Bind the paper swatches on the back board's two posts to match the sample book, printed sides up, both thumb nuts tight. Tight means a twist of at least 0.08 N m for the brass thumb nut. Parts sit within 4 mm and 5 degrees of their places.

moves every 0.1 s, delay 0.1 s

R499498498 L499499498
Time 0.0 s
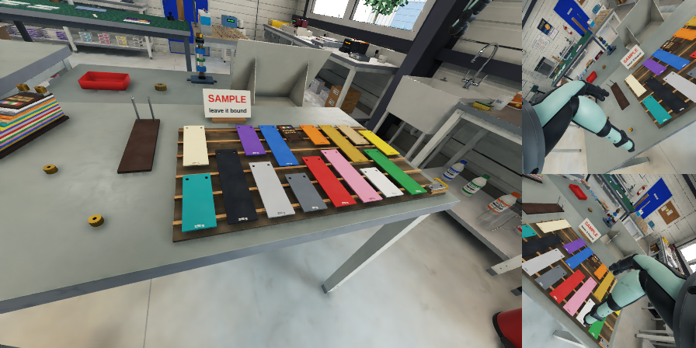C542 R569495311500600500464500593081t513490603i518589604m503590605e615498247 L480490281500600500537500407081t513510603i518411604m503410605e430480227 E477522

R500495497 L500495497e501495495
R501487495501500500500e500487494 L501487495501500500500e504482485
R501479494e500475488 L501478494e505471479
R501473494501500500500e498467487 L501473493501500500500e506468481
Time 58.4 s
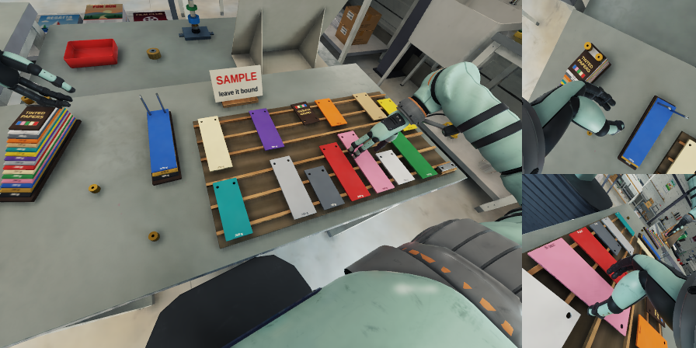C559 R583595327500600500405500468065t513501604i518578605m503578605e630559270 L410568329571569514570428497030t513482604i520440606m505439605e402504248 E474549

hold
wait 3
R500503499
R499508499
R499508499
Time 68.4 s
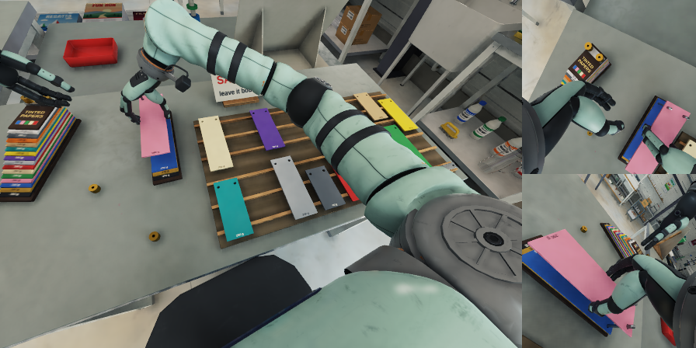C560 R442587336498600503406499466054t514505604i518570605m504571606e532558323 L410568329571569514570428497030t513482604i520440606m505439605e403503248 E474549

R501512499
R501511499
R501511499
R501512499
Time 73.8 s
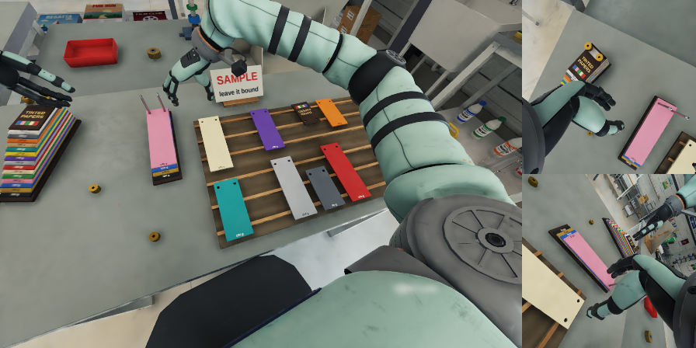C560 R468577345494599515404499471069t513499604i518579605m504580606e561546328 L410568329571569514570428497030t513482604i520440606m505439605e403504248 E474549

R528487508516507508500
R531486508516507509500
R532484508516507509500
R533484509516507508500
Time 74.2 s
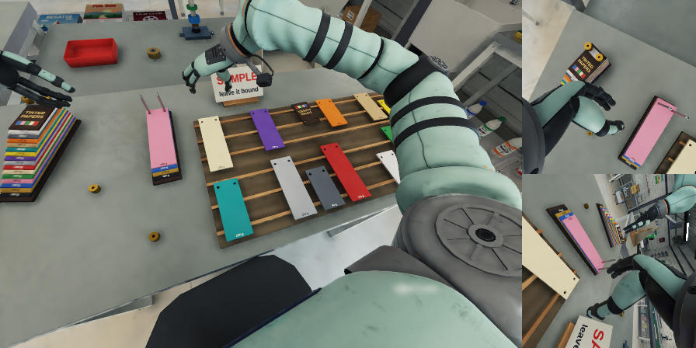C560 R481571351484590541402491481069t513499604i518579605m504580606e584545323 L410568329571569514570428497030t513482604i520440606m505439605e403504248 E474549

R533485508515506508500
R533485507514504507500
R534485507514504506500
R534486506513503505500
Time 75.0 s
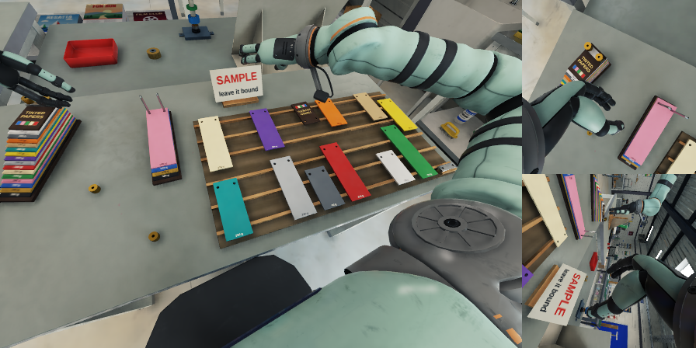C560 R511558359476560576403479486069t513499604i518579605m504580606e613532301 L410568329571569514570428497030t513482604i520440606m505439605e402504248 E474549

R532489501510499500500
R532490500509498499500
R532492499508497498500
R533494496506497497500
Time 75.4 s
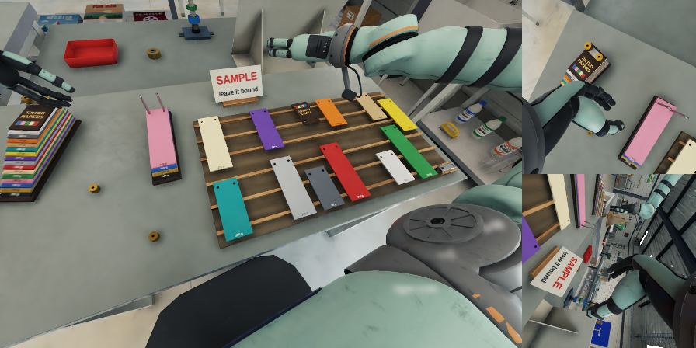C559 R526554361474549583404482480069t513499604i518580605m504580606e617516286 L410568329571569514570428497030t513482604i520440606m505439605e402504248 E474549

R534496495505497497500e508491475
R533498496504496496500e506493478
R532500496502496495500
R531501495500495495500
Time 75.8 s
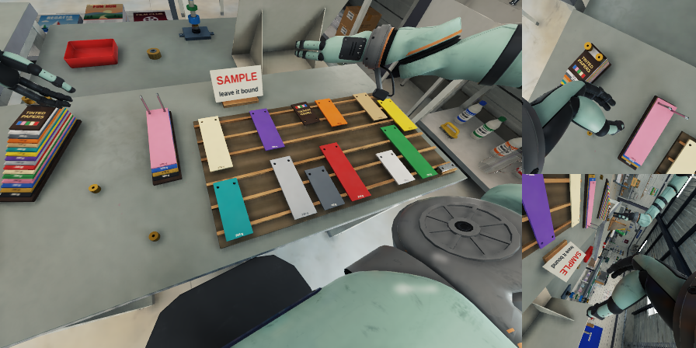C560 R540552360471544585404489473069t513499604i518580605m504580606e620511275 L410568329571569514570428497030t513482604i520440606m505439605e402504248 E474549

R531501495499495495500
R531504494498495494500
R531506494496495494500
R532507494495495494500e498494496
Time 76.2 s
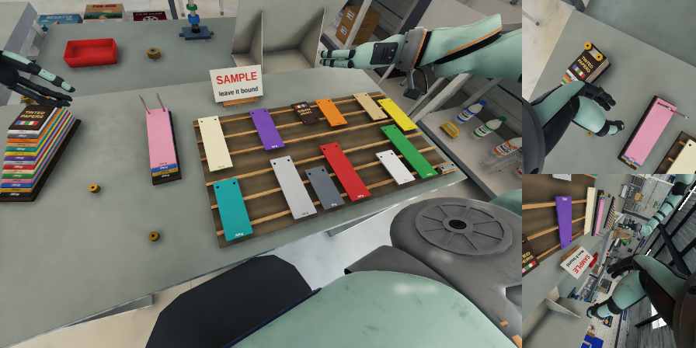C560 R553553358469548582406495467069t513499604i518580605m504580606e619507269 L410568329571569514570428497030t513482604i520440606m505439605e402504248 E474549

R533508493493494493500e498496499
R533510493492495493500
R532511493491496493500
R532512492489496493500
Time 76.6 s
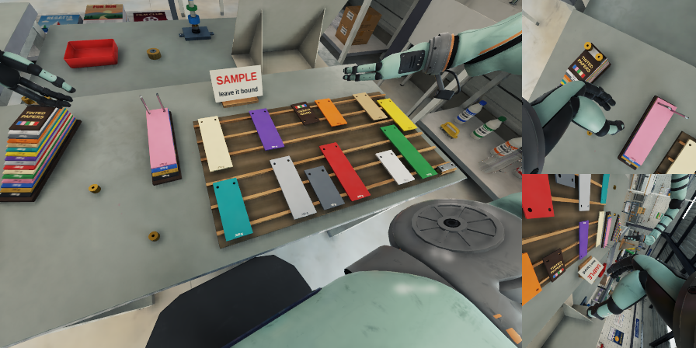C559 R570559355468560573409501459069t513499604i518580605m504580606e618503267 L410568329571569514570428497030t513482604i520440606m505439605e402504249 E474549

R534513491487496492500
R534513491487497492500
R534514491486498493500
R534515491484499493500
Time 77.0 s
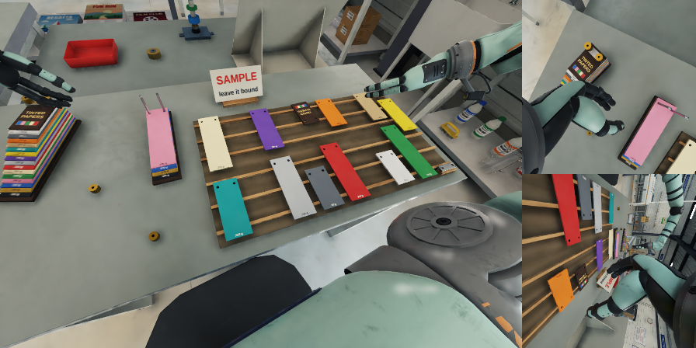C559 R586566350472576558411502454069t513499604i518580605m504580606e616503271 L410568329571569514570428497030t513482604i520440606m505439605e402504248 E474549

R535515491483501492500
R535514490482502492500
R534514489481503492500
R533514489481504492500
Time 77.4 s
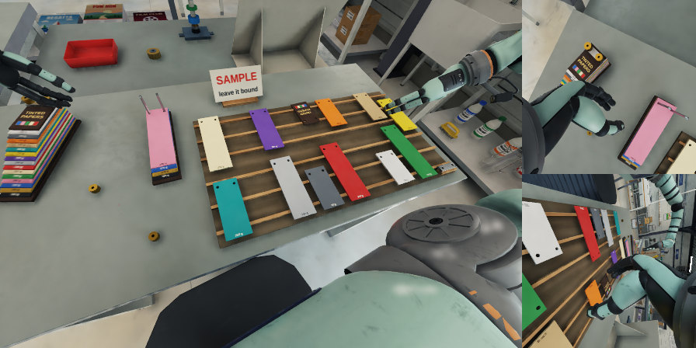C560 R600572346481590539411500455069t513499604i518580605m504580606e616505276 L410568329571569514570428497030t513482604i520440606m505439605e402504248 E474549

R530512491482505492500
R527513492484506493500
R524517492485507493500
R521522492486507494500
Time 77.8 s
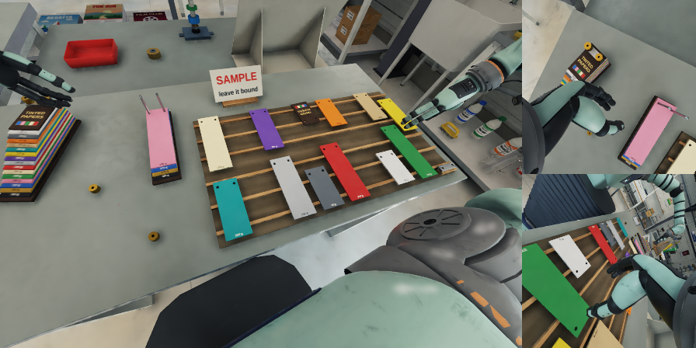C560 R615579341493599513408499462069t513499604i518580605m504580606e617511282 L410568329571569514570428497030t513482604i520440606m505439605e402504248 E474549

R511525495492504496500
R502525498
R499520499
R499514499
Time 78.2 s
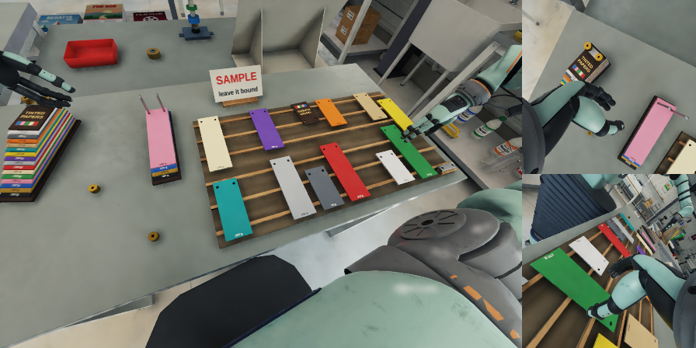C560 R621591339500600500405500468069t513499604i518580605m504580606e618519287 L410568329571569514570428497030t513482604i520440606m505439605e402504248 E474549

R499509499500500500500
R499506499
hold
hold
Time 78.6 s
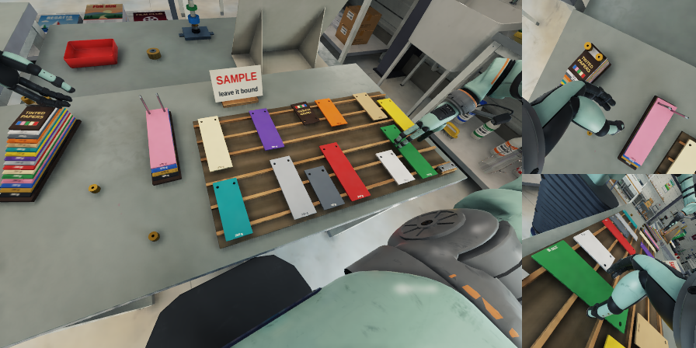C560 R621595339500600500405500468069t513499604i518580605m504580606e619521288 L410568329571569514570428497030t513482604i520440606m505439605e402504248 E474549

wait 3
R499498498
hold
R499497498
hold
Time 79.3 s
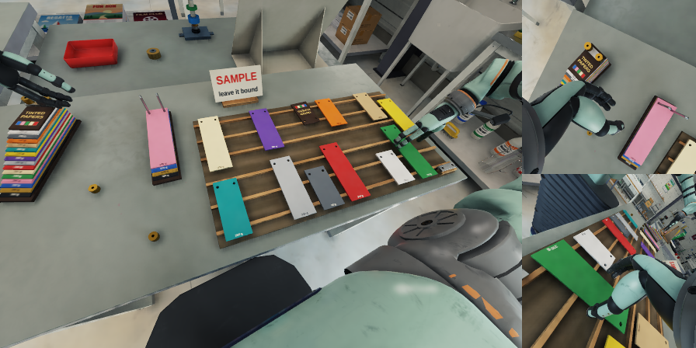C560 R620595339500600500405500468069t513499604i518580605m504580606e619521288 L410568329571569514570428497030t513482604i520440606m505439605e402504248 E474549

hold
hold
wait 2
R499504498
R498508498
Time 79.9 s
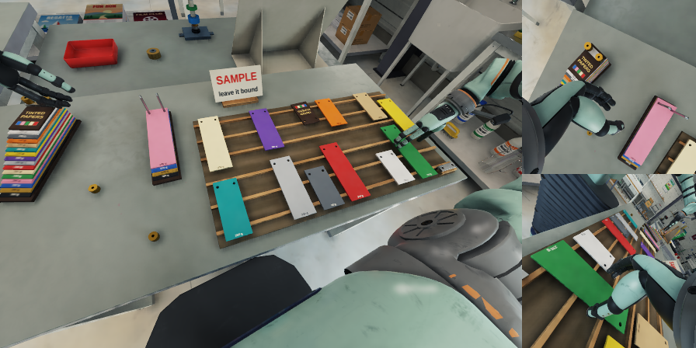C560 R620595339500600500405500468069t513499604i518580605m504580606e619521288 L410568329571569514570428497030t513482604i520440606m505439605e402504248 E474549

R499508499
R500507499
R499504498
hold
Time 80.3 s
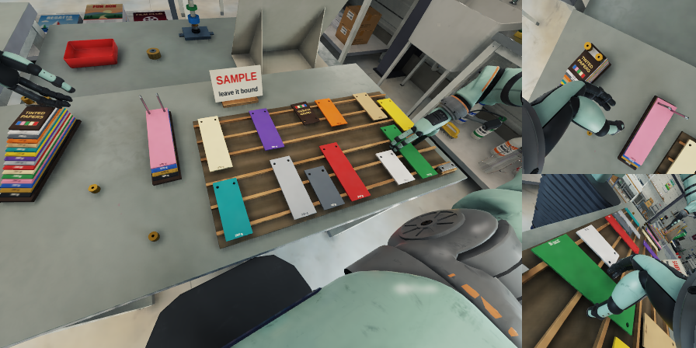C560 R620600339500600500405500468069t513499604i518580605m504580606e619523288 L410568329571569514570428497030t513482604i520440606m505439605e402504248 E474549

hold
R500497499
R500497499
hold
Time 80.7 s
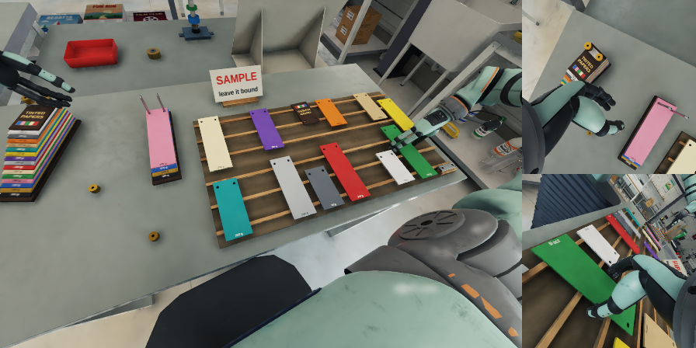C560 R620599339500600500405500468069t513499604i518580605m504580606e619523288 L410568329571569514570428497030t513482604i520440606m505439605e402504248 E474549

hold
Rt501512501i500491501m500490500
hold
Rt501510500i500492500m500490499
Rt501508499i500495500m499492499
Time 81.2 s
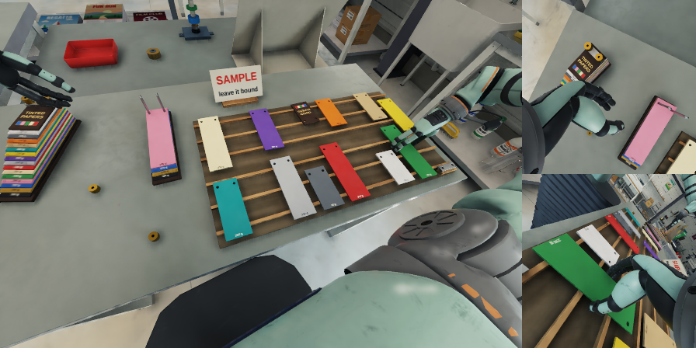C560 R620599339500600500405500468055t514505605i518573606m504573606e619523288 L410568329571569514570428497030t513482604i520440606m505439605e402504248 E474549

Ri500494499m499490498
Ri499492499m499490498
Ri499492500m500490498
Rt500511500i500495500m501491498
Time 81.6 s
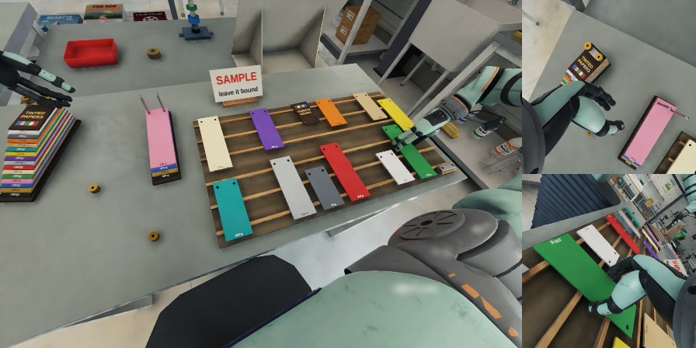C560 R620599339500600500405500468054t515503604i517570605m502569605e619523288 L410568329571569514570428497030t513482604i520440606m505439605e402504248 E474549

hold
hold
R499491498
R499483498
R497474498500499500500
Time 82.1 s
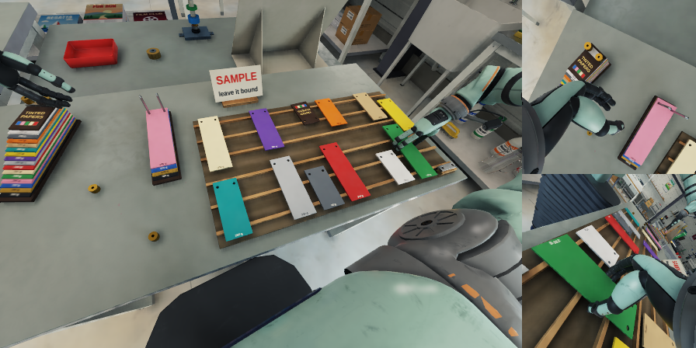C560 R620598339500600500405500468054t515503604i518569606m503568605e619522288 L410568329571569514570428498030t513482604i520440606m505439605e402504248 E474549

R492468499
R478472499
R463479498
R453487498
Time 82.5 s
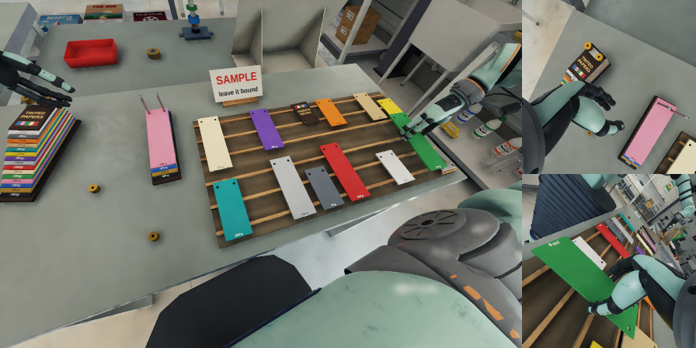C560 R613586339500600500406500467054t515503604i518569606m503568605e617513284 L410568329571569514570428497030t513482604i520440606m505439605e402504248 E474549

R447494498500499501500
R446496498
R445496499
R445496499
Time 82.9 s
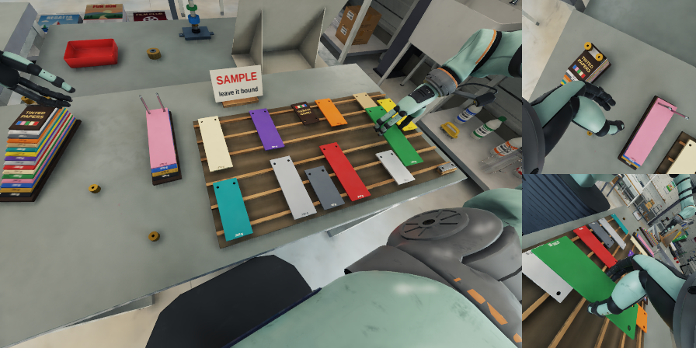C560 R593584339501600500406501466054t515503604i518569606m503568605e616510283 L410568329571569514570428498030t513482604i520440606m505439605e402504248 E474549

R445496498500500501500
R445496498
R445496498500500501500
R444496499
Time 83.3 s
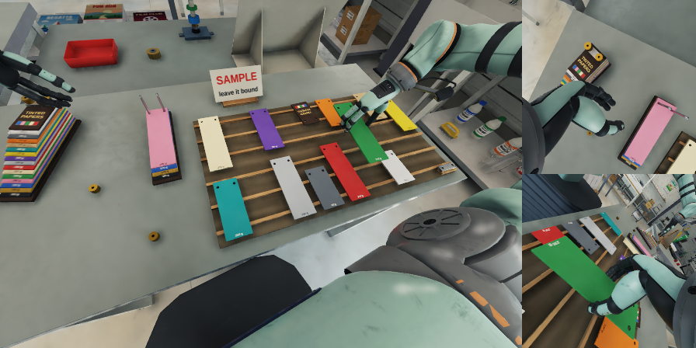C559 R566583338501600499406501466054t515503604i518569606m503568605e617517288 L410568329571569514570428497030t513482604i520440606m505439605e402504248 E474549

R444496499500499501500
R445496499
R445496499
R444496498500500501500
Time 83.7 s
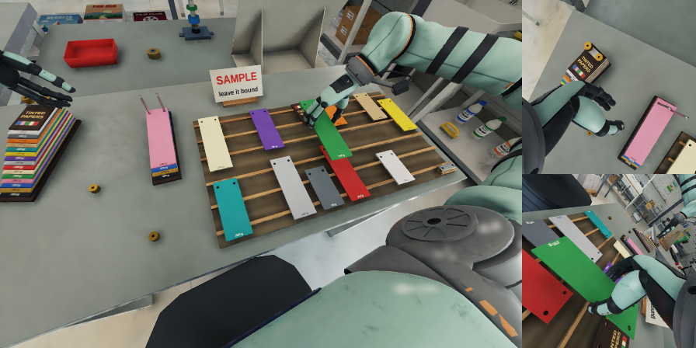C560 R545582338501600499406500465054t515503604i518569606m503568605e616532297 L410568329571569514570429498030t513482604i520440606m505439605e402504248 E474549

R444496498
R444496498
R444496498
R444497498500499501500
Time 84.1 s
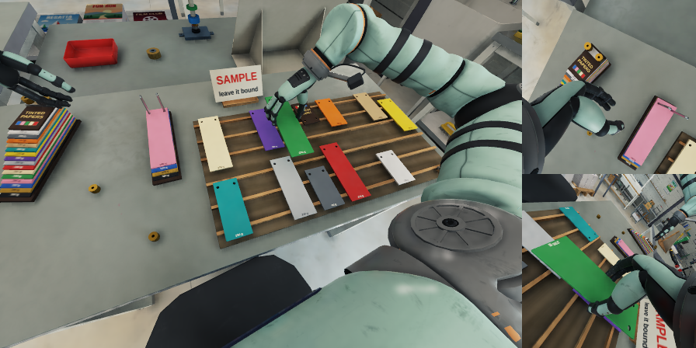C560 R521581338501600498406500465054t515503604i518569606m503568605e603546312 L410568329571569514570429498030t513482604i520440606m505439605e402504248 E474549

R445497498
R445496498
R444496498
R445497498
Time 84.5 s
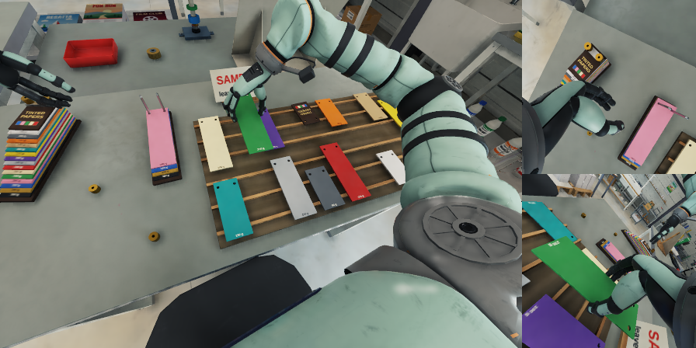C560 R494580337501600497407500464054t515503604i518569606m503568605e578551325 L410568329571569514570428497030t513482604i520440606m505439605e403504248 E474549

R445497498
R445497498500500500500
R445497498
R445499498501499501500
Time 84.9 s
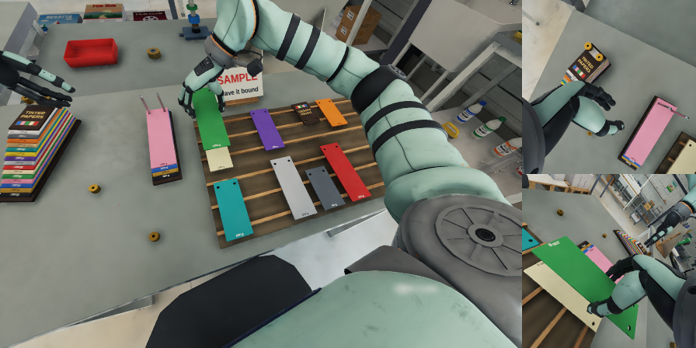C560 R473579337501600497407500464054t515503604i518569606m503568605e561551328 L410568329571569514570428497030t513482604i520440606m505439605e403504248 E474549

R447501498
R454503498
R462503498
R472502498
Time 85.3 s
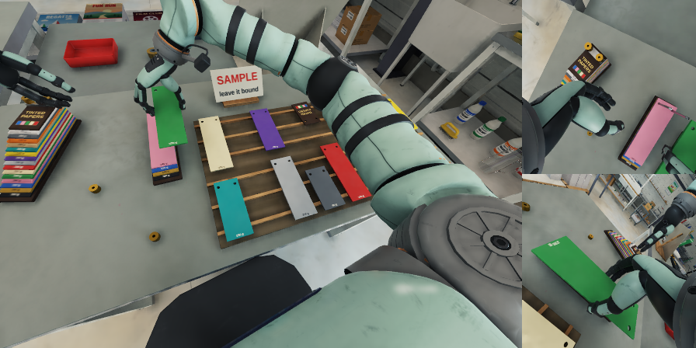C560 R450580337501600497407500463054t515503604i518569606m503568605e538549326 L410568329571569514570428497030t513482604i520440606m505439605e403504248 E474549

R482502498
R492501498
hold
R501498499
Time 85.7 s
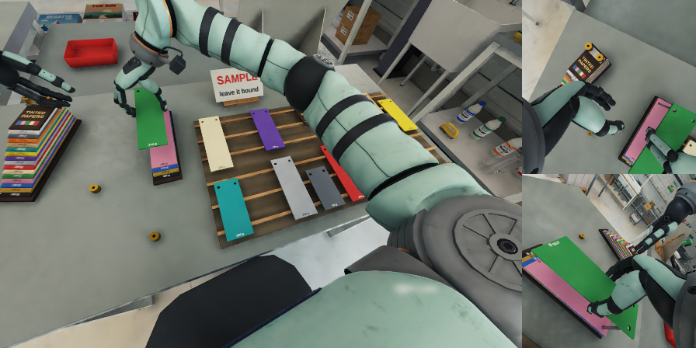C560 R441581337501600497407500463054t515503604i518569606m503568605e529548324 L410568329571569514570428497030t513482604i520440606m505439605e403504248 E474549

hold
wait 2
R502499499
hold
hold
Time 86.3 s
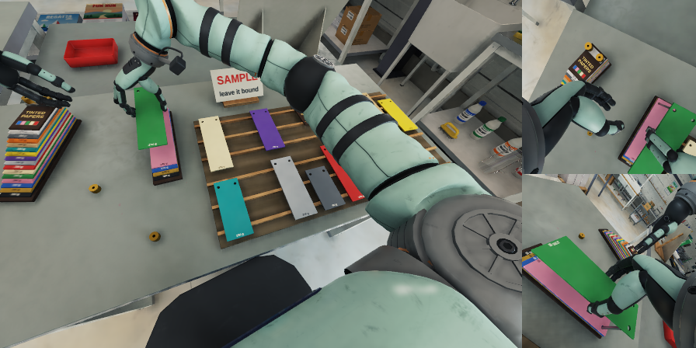C560 R441581337501600498407500463054t515503604i518569606m503568605e529549324 L410568329571569514570428497030t513482604i520440606m505439605e403504248 E474549

hold
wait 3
R501498499498501499500
R501499499496501498500
R501500499
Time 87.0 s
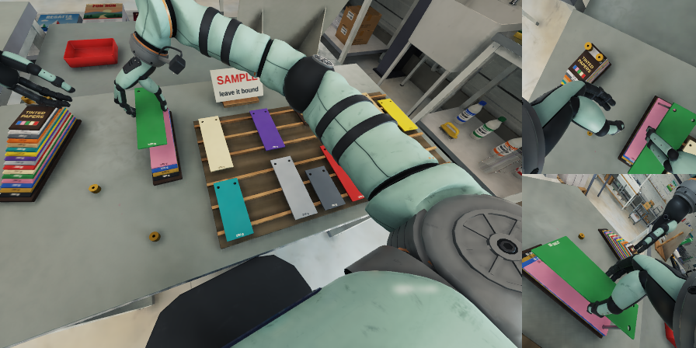C560 R441581337502600495407500464054t515503604i518569606m503568605e529548324 L410568329571569514570428497030t513482604i520440606m505439605e403504248 E474549

R501501499
R502503499
R502504499
R501503499
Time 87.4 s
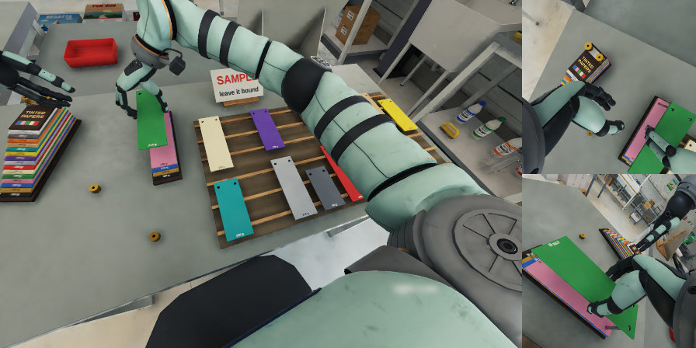C560 R441583337502600494407500464054t515503604i518569606m503568605e528549323 L410568329571569514570428497030t513482604i520440606m505439605e403504248 E474549

R501503499
R501503499
R502502499
hold
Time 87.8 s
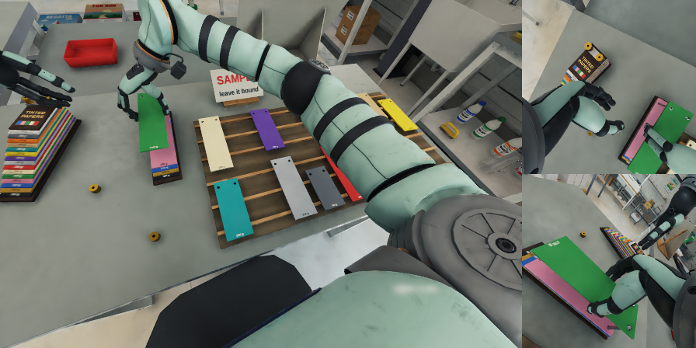C560 R441585337502600494407500464054t515503604i518569606m503568605e528550323 L410568329571569514570428497030t513482604i520440606m505439605e403504248 E474549

R501499499
hold
hold
hold
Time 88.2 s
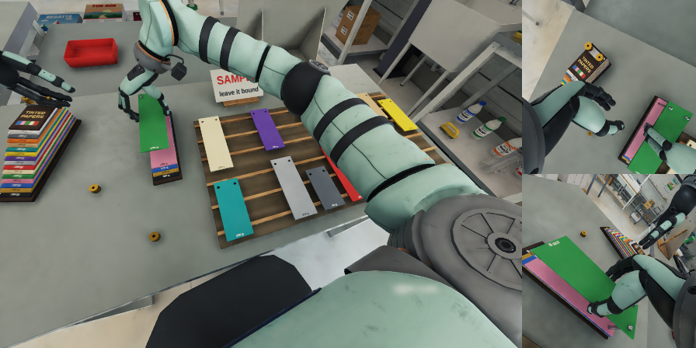C560 R441585337502600494407500464054t515503604i518569606m503568605e528550323 L410568329571569514570428497030t513482604i520440606m505439605e403504248 E474549

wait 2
R502499498
R502501498
R501505499
R501509499
R501510498
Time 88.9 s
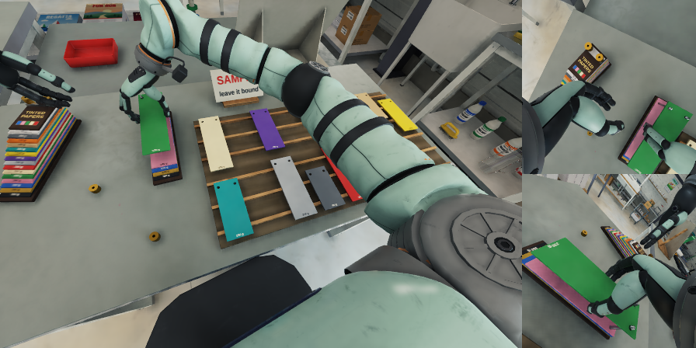C560 R441587337502600494407500464054t515503604i518569606m503568605e528552323 L410568329571569514570428497030t513482604i520440606m505439605e403504248 E474549

R501510498
R501510499
R501510499
R501510498
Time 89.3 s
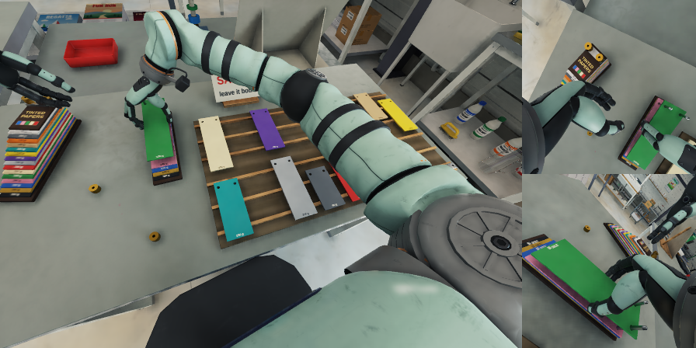C560 R441593337502600494407500464054t515503604i518569606m503568605e528555323 L410568329571569514570428497030t513482604i520440606m505439605e403504248 E474549

R502510499
R502506499
R501502499
hold
